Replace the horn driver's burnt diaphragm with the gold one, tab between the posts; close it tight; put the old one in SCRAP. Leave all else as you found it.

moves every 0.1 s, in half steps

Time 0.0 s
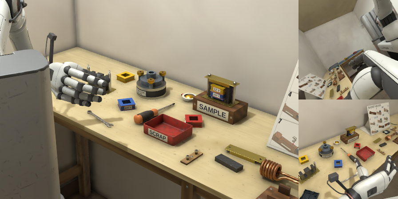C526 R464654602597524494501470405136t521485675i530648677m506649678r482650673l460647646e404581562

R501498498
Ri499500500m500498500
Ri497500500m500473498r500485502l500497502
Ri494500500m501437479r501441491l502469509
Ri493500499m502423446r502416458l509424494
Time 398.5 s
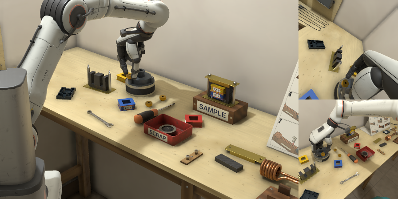C526 R482677675501600501438500579018t520539677i522594678m510561596r486558584l469557577e443590569

R501502498497424501500t501500500m499500504l501498507
R499502497497428501500m499500503r500499506l501499506
R499502497497432503500m500500503l501499505
R499502496495442503500m500500503r500500503
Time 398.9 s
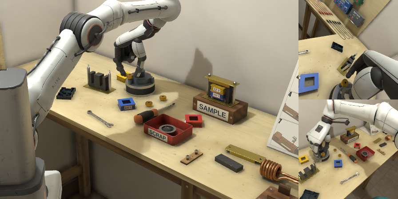C526 R482677675500600502407500536018t521539676i522595678m509561601r486557592l470556583e452606582

R497506497496458501500m500500503r500500502l500499502
R497506497496474501500m500500503
R497502495496488501500m500501503
Rl501500500
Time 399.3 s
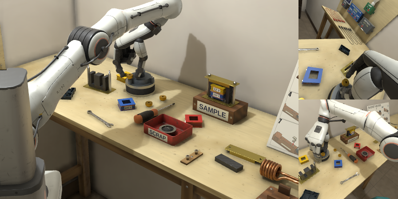C526 R482677675500600501402500520018t521539676i522595678m509561604r486557593l469555585e456619589

R497500497m499501502
hold
Rt500504500i500495500
hold
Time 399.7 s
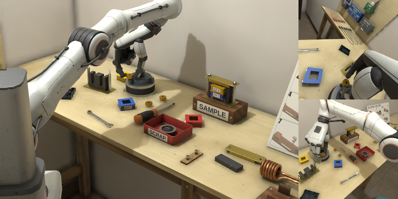C526 R482678675500600500402500520015t521541676i522593678m509561605r486557593l470555585e456620590

Rt500504500i500494500
R499498497500502500500t500504500i500494500
Ri500494500
R499498497500502500500t500499500i501494500
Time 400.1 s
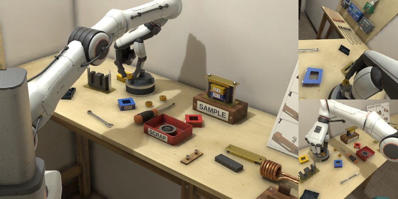C526 R482678675500600500402500521010t521544677i522587679m508562606r486557593l470555585e456619589

R499498497500508500500t500503499i500495498m500500499
R501498498500522500500t501508498i501492497m500500496r500501497l500501497
R501498498503538499500t501514497i501488496m500499495r500500496l501500496
R501496498503554499500m500500495r500500496l501501496
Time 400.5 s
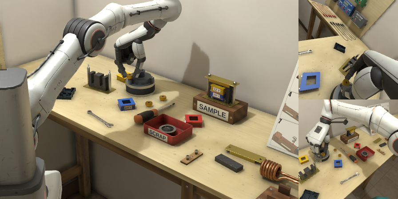C526 R482678675500600499409500541008t521544676i522586678m509561602r486557590l470556582e454611585

R501496496503566499500m500500495r500500496l501501496
R501496496503570499500i502488496m500500495r500500496l501501496
R499496497504572499500m500500496r500501496
R499496497504572499500m500500496r500501496l500501497
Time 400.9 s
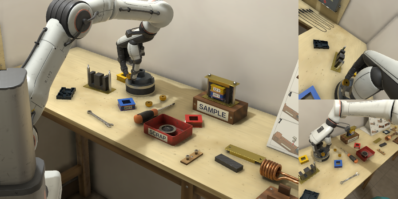C526 R482678675499600499442501581008t521545677i522586678m509562597r486558585l471557577e446594573

R499496496503574499500t502512497m500500496r499501496l500500497
R499496496503574499500m500500496r499501496l500501497
R499496496503570497500m500500496l500501497
R499496497503564497500
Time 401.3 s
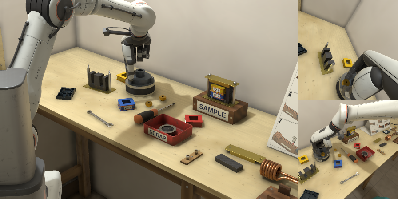C526 R482678675499600499492501600008t521545677i522586678m509562592r486558581l469558574e436583562

R497496497503554499500m500501497r500502498l500501498
R497496497503540499500
R497496497501528498500
R499496497501514498500t503511497m500501499r499502499
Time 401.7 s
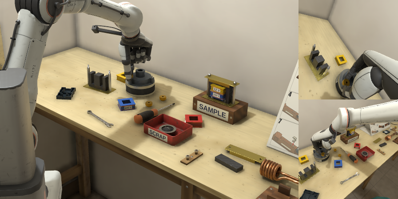C526 R482678675499600500519500598008t520545676i522586678m509563589r486560580l469559572e431579558

hold
hold
R499496497501494498500t502507498i501491498
R497496497499482497500t500502500i500498500r500499500
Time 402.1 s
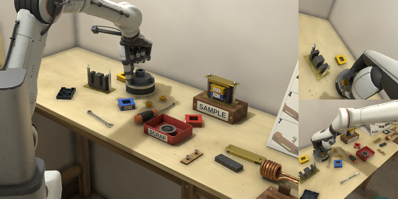C526 R482678675500600500516500599009t521545676i522587678m509564589r485561579l469559572e430579558

R499496497498466499500t500499500i500501500
R499496497500452500500t499498500i500501499
R501496498502442501500t499498500i500501499
R501496498499432502500t500497500i500502500
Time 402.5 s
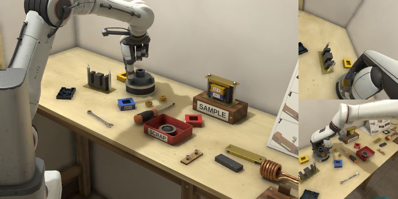C526 R482677675501600500477500597013t521543677i522589678m509564589r486560579l469559572e435582561

R501498498499426502500t500495500i500505500m500498504r500499502l500499502
R500498500499424502500t500496500m500499505r501496505l501497507
R501500498499422502500t500498500m500498510r500498509l501498505
R501500498497424501500i499501500m500499506r500499506l502497505
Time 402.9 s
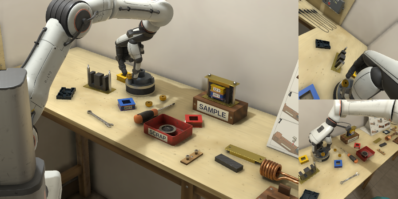C526 R482677675501600501428500569018t521539677i522594678m509562596r486557586l469556578e446593572

R501500498497428501500r500500504l501499506
R499500497497432501500m500500503r500500503
R499504497496444501500r500500503l500501504
R497504497496458501500m500500503r500500503l500500502
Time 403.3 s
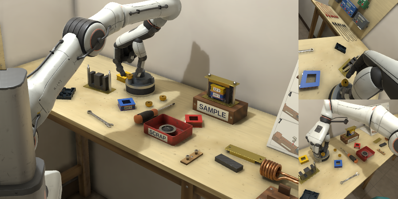C526 R482677676501600502404500529018t521539677i521595678m509561600r486557591l470556583e454611585

R497504495496474501500m500500503r500500503
R499502496497488501500m500500503r500500503
Rm499500503
Rm499501503
